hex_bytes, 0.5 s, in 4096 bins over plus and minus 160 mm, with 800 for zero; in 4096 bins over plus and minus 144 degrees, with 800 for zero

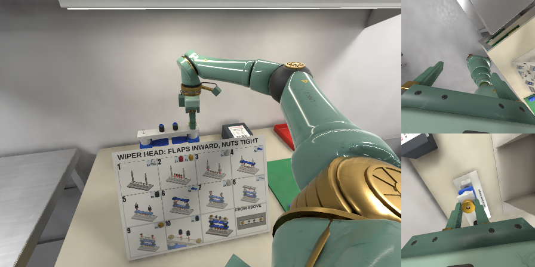R -30 359 570, 0 100 -1, 8 -1 -100, 28. L -484 167 -67, 0 100 0, 66 0 75, 110. Base. Head -49 35. Camera 569, 0 58 81, 100 0 0

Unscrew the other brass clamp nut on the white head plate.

8017FE7FD8017FA499FFF800800800800800800000800800800800800
